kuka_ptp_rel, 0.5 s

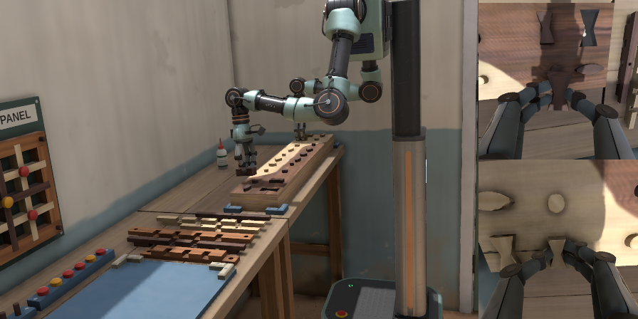R joints -9 9 111 9 -102 -86, 365 -272 77, -1 1 -100, 1 100 1, 13, tips 0 -15 145, 12 15 146, -12 15 147. L joints -1 27 105 21 -107 -92, 393 386 114, -7 12 -99, 12 99 11, 17, tips 0 17 145, 12 -18 146, -12 -17 147. Torso joints 863. Base. Camera -196 1896 534, 36 -90 -23, -93 -35 -9

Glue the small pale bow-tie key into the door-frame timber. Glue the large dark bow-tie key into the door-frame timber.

R: PTP_REL {A1 0.13, A2 0.49, A3 1.19, A4 0.56, A5 -1.27, A6 0.39}
R: GRIP(19.2)
R: SET_thumb({thumb_x 0.0, thumb_y -7.1, thumb_z 1.6})
R: SET_index({index_x 0.0, index_y 6.2, index_z 1.2})
R: SET_middle({middle_x 0.0, middle_y 6.8, middle_z 1.3})
L: GRIP(2.8)
